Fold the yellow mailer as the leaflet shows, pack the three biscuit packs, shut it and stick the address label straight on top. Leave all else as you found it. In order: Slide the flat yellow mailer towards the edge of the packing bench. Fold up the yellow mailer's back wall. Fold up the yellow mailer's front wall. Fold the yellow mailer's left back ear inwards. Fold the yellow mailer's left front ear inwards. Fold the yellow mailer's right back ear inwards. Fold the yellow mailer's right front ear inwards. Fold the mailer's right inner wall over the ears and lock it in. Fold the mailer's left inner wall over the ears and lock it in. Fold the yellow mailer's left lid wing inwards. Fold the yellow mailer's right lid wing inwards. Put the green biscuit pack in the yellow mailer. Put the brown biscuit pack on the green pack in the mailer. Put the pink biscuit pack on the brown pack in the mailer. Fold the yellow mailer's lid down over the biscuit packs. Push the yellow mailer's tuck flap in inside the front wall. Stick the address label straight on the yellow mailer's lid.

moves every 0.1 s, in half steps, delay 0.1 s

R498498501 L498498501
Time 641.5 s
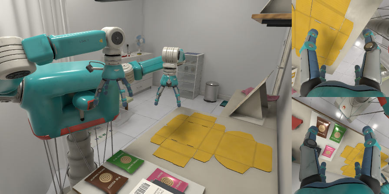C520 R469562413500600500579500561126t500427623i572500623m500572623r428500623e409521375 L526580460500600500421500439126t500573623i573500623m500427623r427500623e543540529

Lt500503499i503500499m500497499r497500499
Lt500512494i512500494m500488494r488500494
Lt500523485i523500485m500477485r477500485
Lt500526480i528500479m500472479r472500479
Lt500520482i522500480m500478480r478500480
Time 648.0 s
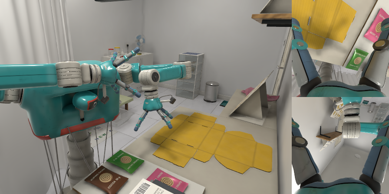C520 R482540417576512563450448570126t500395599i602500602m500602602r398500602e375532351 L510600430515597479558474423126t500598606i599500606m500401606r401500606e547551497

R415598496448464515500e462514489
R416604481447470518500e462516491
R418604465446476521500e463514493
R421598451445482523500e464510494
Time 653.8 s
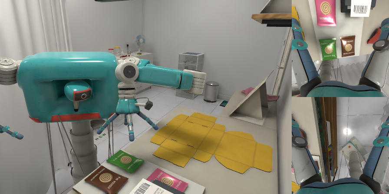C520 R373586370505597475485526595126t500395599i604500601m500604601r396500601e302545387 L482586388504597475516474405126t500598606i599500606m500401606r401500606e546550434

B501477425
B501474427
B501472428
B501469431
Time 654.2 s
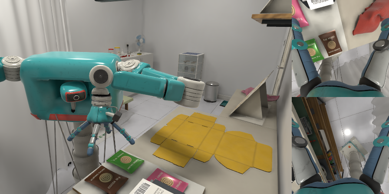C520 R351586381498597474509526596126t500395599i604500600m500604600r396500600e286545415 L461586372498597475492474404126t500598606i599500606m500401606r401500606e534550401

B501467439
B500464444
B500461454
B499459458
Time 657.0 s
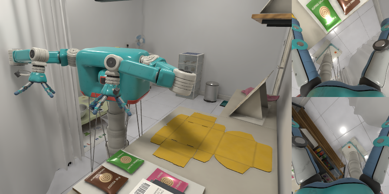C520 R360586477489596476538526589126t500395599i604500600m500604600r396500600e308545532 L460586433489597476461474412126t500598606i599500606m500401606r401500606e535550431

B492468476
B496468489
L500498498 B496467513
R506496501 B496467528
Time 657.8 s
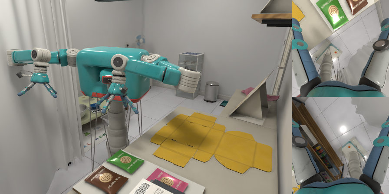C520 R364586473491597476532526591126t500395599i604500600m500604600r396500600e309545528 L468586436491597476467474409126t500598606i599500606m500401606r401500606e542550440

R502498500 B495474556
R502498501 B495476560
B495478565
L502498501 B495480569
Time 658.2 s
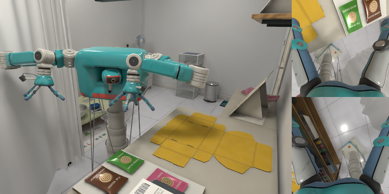C520 R377586460496597475516526595126t500395599i604500600m500604600r396500600e313545507 L486586442496597475484474405126t500598606i599500606m500401606r401500606e556550458

B496483573
R502498501 B496486576
L500498500 B497488582
B497491584
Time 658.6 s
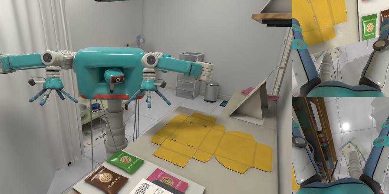C520 R396586449501597474495526596126t500395599i604500600m500604600r396500600e323545481 L506586454501597474505474403126t500598606i599500606m500401606r401500606e571550484

B497494584
R500498500 B498496583
B499499583
B500502584
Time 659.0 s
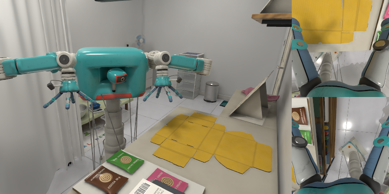C520 R419586440507597475472526592126t500395599i604500600m500604600r396500600e341545453 L524586472507597475528474408126t500598606i599500606m500401606r401500606e581550517

L503498500 B501504584
B501507581
B502510576
B502512573
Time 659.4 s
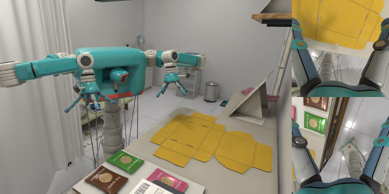C520 R444586436513597478450526583126t500395599i604500600m500604600r396500600e365545430 L539586493513597478550474417126t500598606i599500606m500401606r401500606e583550550

B502514568
B501517559
B500519550
R498498501 B498521544
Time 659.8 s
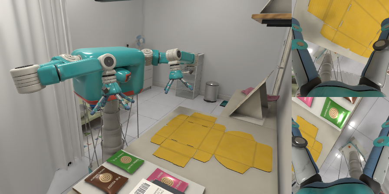C520 R468586437517597481434526571126t500395599i604500600m500604600r396500600e393545414 L548586512517597481566474429126t500598606i599500606m500401606r401500606e578550579

B497523542
B497525541
L500498500 B497526536
B496528526
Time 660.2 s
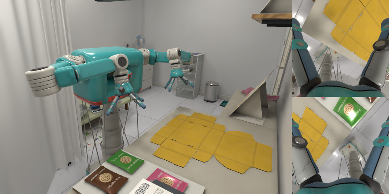C520 R481586439520597483426526562126t500395599i604500600m500604600r396500600e410545407 L551586524520597483574474438126t500598606i599500606m500401606r401500606e573550594

B496529519
B496530517
hold
R498496500
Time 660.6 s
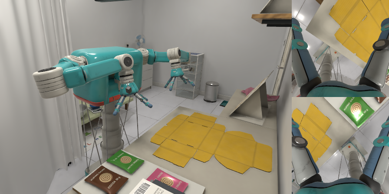C520 R485586440520597484423526559126t500395599i604500600m500604600r396500600e417545404 L552586527520597484577474441126t500598606i599500606m500401606r401500606e570550600

R496496500
hold
hold
hold
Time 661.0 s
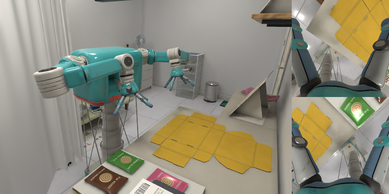C520 R485586441520597484423526558126t500395599i604500600m500604600r396500600e418545404 L552586528520597485577474442126t500598606i599500606m500401606r401500606e569550601

L498496500
hold
hold
hold
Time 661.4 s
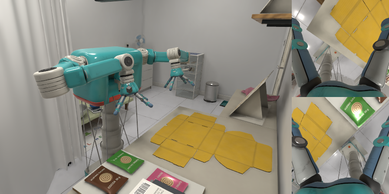C520 R486586441520597484423526558126t500395599i604500600m500604600r396500600e418545404 L552586528520597485577474442126t500598606i599500606m500401606r401500606e569550601

B500500500 E498501
E481505
E451513
E419521
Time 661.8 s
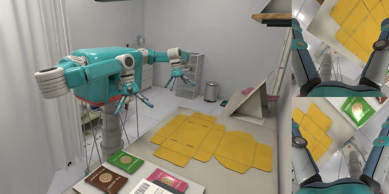C520 R486587440520597485423526558126t500395599i604500600m500604600r396500600e418545404 L553586528520597485577475442126t500598606i599500606m500401606r401500606e569550601

E398527
E398527
E419522
hold
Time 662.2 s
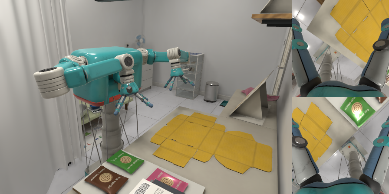C520 R486586441520597484423526558126t500395599i604500600m500604600r396500600e418545404 L552586528520597485577474442126t500598606i599500606m500401606r401500606e569550601

hold
hold
hold
hold
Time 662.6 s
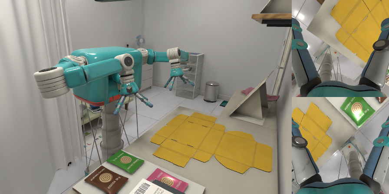C520 R486586441521597484423526558126t500395599i604500600m500604600r396500600e418545404 L552586528520597485577474442126t500598606i599500606m500401606r401500606e569550601

hold
hold
R540508480494500492500t500505505i494500506m500494506r506500506 L537508479492506493500
R580520457488498484500t500512510i488500510m500488510r512500510 L576518458485510486500
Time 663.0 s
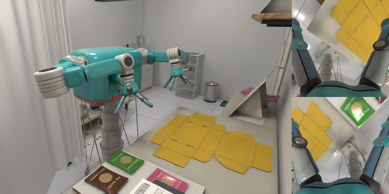C520 R486586440521596484423527558126t500395599i604500601m500604601r396500601e418545404 L552586528521596484577473442126t500598606i599500606m500401606r401500606e569550601

R599528448487498482500t500510508i489500509m500489509r510500509 L593526450484512485500
R599526448487498480500i495500503m500495503r505500503 L591524448482512483500
R597524449486498478500i501500498m500501498r499500498 L589524448481512482500
R597524449484498479500t500497495i503500496m500503496r497500496 L590524449481512482500
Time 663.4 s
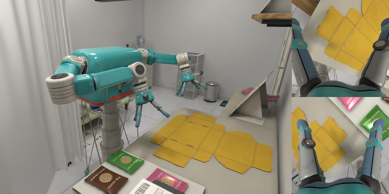C520 R507592429534591476427542554126t500409613i590500614m500590614r410500614e426550406 L572592517530591470568458440126t500598606i599500606m500401606r401500606e568554603

R599526448484498479500t500505502i515500485m500515485r485500485 L593524450482512483500
R599526448486496478500t500502501i514500486m500514486r486500486 L591522448481512482500
R597526446486496478500t500504503i502500499m500502499r499500499e542520519 L590524449481512482500
R599526448484498479500t500503502i505500495m500505495r496500496e548522524 L590524449481512482500
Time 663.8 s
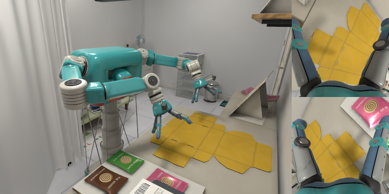C520 R529598418547582468433557548126t500410612i599500606m500599606r401500606e435557409 L592597505537582456556443440126t500598606i599500606m500401606r401500606e568560601

R599524448484498479500t500504503i495500504m500495504r506500504e553528530 L591524448482512483500
R599524448486498478500i495500502m500495502e557528535 L591524448481512485500
R597524446486498478500i492500505m500492505r508500505 L590522447480512483500
R592522453485498481500i494500504m500494504r503500502 L585522453482512483500
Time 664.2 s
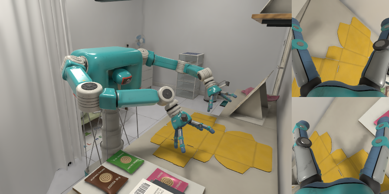C520 R551604406558571460442570540126t500414614i593500610m500593610r407500610e446561415 L612603494541571443544430444126t500598606i599500606m500401606r401500606e567566594

R557512472490498487500t500513507i486500509m500486509r516500510 L553512470489508488500
Rt500500501i497500501m500497501r502500501
R499494498t500498499i498500501m500498501r502500501
Rr498500499
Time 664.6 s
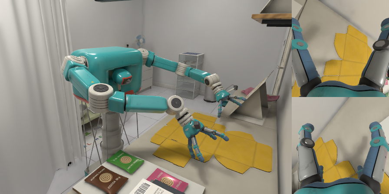C520 R561607401564564457446576536126t500419618i584500616m500584616r415500616e454565422 L622605489543565437536424446126t500598606i599500606m500401606r401500606e566569587

hold
L500498500
hold
hold
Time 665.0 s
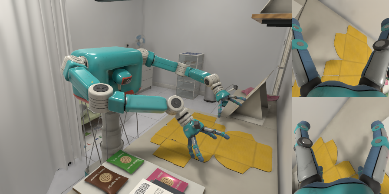C520 R561607401564564457446577536126t500414615i586500615m500586615r414500615e454565422 L622605489543564437536423447126t500598606i599500606m500401606r401500606e566569587

R498496501
hold
hold
R498520501 L500522500
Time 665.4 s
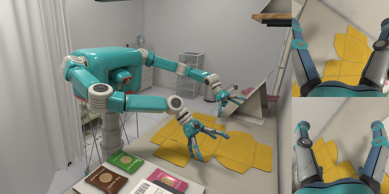C520 R561607401564564457446577536126t500414615i586500615m500586615r414500615e454565422 L622605489543564437536423447126t500598606i599500606m500401606r401500606e566569587

R497544500500498500500 L500544500500498500500
R497548500 L498546501
R494530502 L495526504
R487512510 L484512512
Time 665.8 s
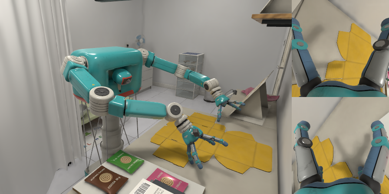C520 R561615401564564458446577535126t500414615i586500615m500585615r414500615e454569423 L622613488544564437537423447126t500598606i599500606m500401606r401500606e565572586

R481510515 L473510521500496500500
R475508519m500506497 L467510530500490500500m500497497e499508541
R467504523m500510495 L461508537498486501500m500495495
R462504526m500512494 L459508541498482501500m500492492
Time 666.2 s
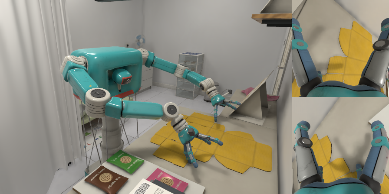C520 R556615404564564458446577535126t500414615i586500615m500577619r414500615e451570421 L617613493546564439538423448126t500598606i599500606m500408612r401500606e565573591

R462504526m500513493 L459508541498482501500m500490490
R462506526m500514491 L459506541500482500500m500488489
R462506526m500515490 L459506541500482500500m500487488
R462506526m500516489 L460506543500482500500m500488488
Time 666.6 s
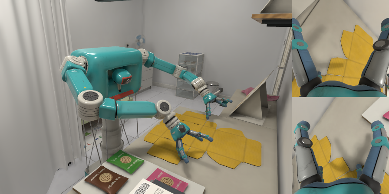C520 R549615409564564458446577535126t500414615i586500615m500579619r414500615e445571417 L608613501553564445545424454126t500598606i599500606m500405609r401500606e564577600

R465506527m500517489 L463508541500484500500m500490489
R467508525m500517489 L465506537499486498500
R468508524m500517489e481504492 L467506533499486498500
R470510520m500517488 L469506531500486500500
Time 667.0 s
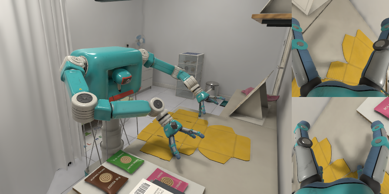C520 R543615414564564458446577535126t500414615i586500615m500583617r414500615e440572415 L601613509559564451549423459126t500598606i599500606m500400605r401500606e562579606

R472510519 L470506530500488500500m500495493e493508520
R470512520m500516488 L470506530499488498500m500495493e493506520
R472512519m500516487 L472506529499488498500m500496493
R480512513 L482506519m500495492
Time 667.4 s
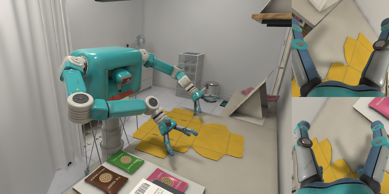C520 R537614418564564458446577535126t500414615i586500615m500584617r414500615e436572413 L595613515563564457553423463126t500598606i599500606m500401606r401500606e560581610

R491508504m500517486 L493504508500498500500m500495491
R502486499505500506500 L507486500504498505500m500494490
R504466499510502513500 L516470495508500511500m500493488
R493464520516508518500m500506495 L526470491512504519500m500497495
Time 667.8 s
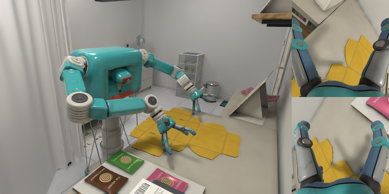C520 R537613419562568460444574537126t500414615i586500615m500594610r414500615e436572413 L595612516562567460556426463126t500598606i599500606m500399604r401500606e560580610

R472482549525514523500m500495504 L528490494517508525500m500502501
R453502573533520527500m500492506 L536512498523514533500m500503503
R443514586537524529500m500492506e520502510 L540530500526516541500m500502502
R437520593537526529500 L542540499525518543500
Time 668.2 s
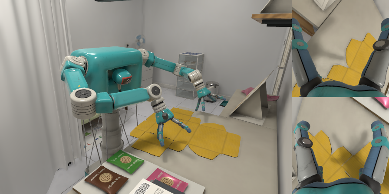C520 R529611430544584469438553557126t500414615i586500615m500590612r414500615e440568414 L602612515543584466567445449126t500598606i599500606m500402607r401500606e564573605

R439518592536526531500 L540540500525518543500
R453518581528524524500m500498501 L536536501523516537500
R472514572521522517500 L534534499523514533500
R482514569516522515500m500499500 L526528501518512527500
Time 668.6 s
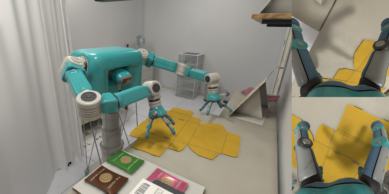C520 R518616449523596484443526578126t500414615i586500615m500586615r414500615e444571417 L609622515512597480571478434126t500598606i599500606m500404608r401500606e566570590

R488516577515526513500
R490516586514530515500 L504502505502502503500
R492514589514532515500e544520545 L501496504
R491516587514532515500e540506540
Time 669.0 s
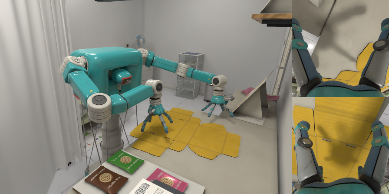C520 R515620466510599492458512590126t500414615i586500615m500586615r414500615e452577424 L612625515501599485570488429126t500598606i599500606m500404608r401500606e565569579

R493518586512532513500e537508542
R493514573510526510500e531506534
R496506541506514505500e516502518
hold
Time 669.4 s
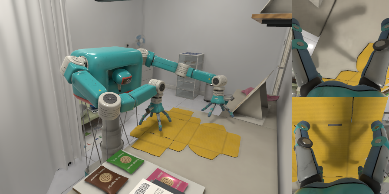C520 R513624482500600499477501597126t500414615i586500615m500586615r414500615e460578433 L612625515501599485570488429126t500598606i599500606m500404608r401500606e565569579

hold
hold
R498498501500500500500
hold
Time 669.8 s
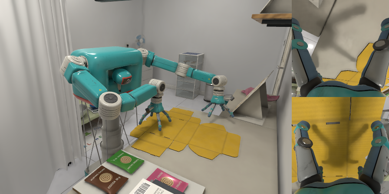C520 R514624482500600500477500597126t500414615i586500615m500586615r414500615e460578433 L612625515502599485570488430126t500598606i599500606m500404608r401500606e565569579

L498496501
L497494502
hold
hold
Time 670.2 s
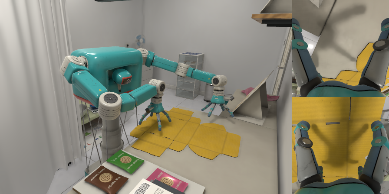C520 R513624482500600500478500597126t500414615i586500615m500586615r414500615e460578433 L612624515502599485570488430126t500598606i599500606m500404608r401500606e565569580

hold
B499500503
B493500513
B487500526
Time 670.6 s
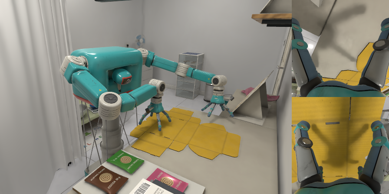C520 R513624483500600500477500597126t500414615i586500615m500586615r414500615e460578434 L611624515501599485570488430126t500598606i599500606m500404608r401500606e565569580

L498494507 B487500531
L498496504 B492502522
hold
L501502494
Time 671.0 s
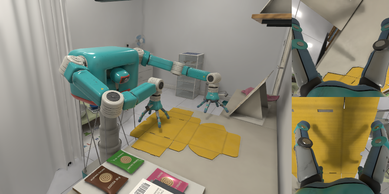C520 R513624490500600500471500596126t500414615i586500615m500586615r414500615e463578437 L609624528503599485574488434126t500598606i599500606m500404608r401500606e559568590

hold
hold
hold
hold
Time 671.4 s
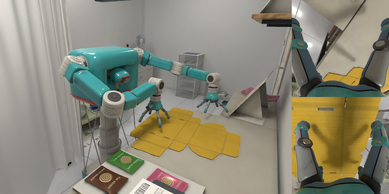C520 R513624490500600500471500596126t500414615i586500615m500586615r414500615e463578437 L609624529503599485575488434126t500598606i599500606m500404608r401500606e558569590

hold
hold
R498512501 L496498498 B500500500
R497528502500502500500 L497502495
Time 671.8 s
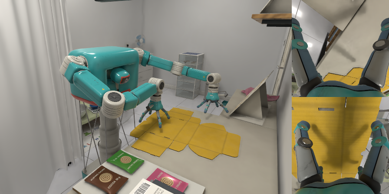C520 R513624490500600500471500596126t500414615i586500615m500586615r414500615e463578437 L609624529503599485575488434126t500598606i599500606m500404608r401500606e558569590

R497532502 L496502493
R497526502500502500500 L496502493
R497522502 L496502493
R498518501499500498500 L495502496
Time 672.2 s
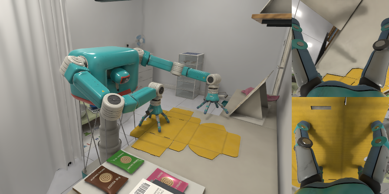C520 R513631490500600500472500596126t500414615i586500615m500586615r414500615e462581438 L608626527503599485575488434126t500598606i599500606m500404608r401500606e558569589

R498510501493500490500r501500500 L495502496500502500500
R497508502489500483500 L497504495
R496506501486500478500 L497502492
R496504501483500478500r501500500 L496500493
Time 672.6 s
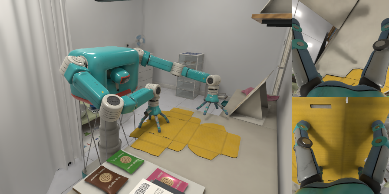C520 R513632490509599495473508596126t500414615i587500614m500587614r414500615e461582438 L607627526502599485574488434126t500598606i599500606m500404608r401500606e558570588

R496502501483500478500i498500501 L494502494
R496502501483498478500t500501501i498500502 L496502493
R497502499484498475500m500498502r501500501 L496502493
R497502499484500475500i498500502 L497500495
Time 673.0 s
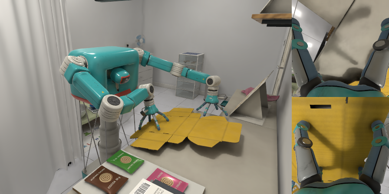C520 R513632490526595483475523594126t500414615i587500614m500587614r414500614e461583437 L607628524502599485574488434126t500598606i599500606m500404608r401500606e557570587

R497504499483500478500 L498500497
R497504499484500479500i497500501 L498500497
R497502499490500485500t500502500i497500501r502500501 L490498481
L477496462
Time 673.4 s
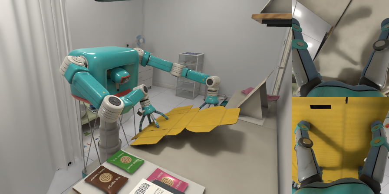C520 R513632490541587474481536591126t500414615i586500615m500587615r413500614e461583438 L606628523502599485574488434126t500598606i599500606m500404608r401500606e557570586

Rm500498501 L471496452
Rr502500502 L471498452
Ri496500503m500495503r504500503 L473498451
R500502500498500501500t500505503i490500505m500489505r510500505 L475496454
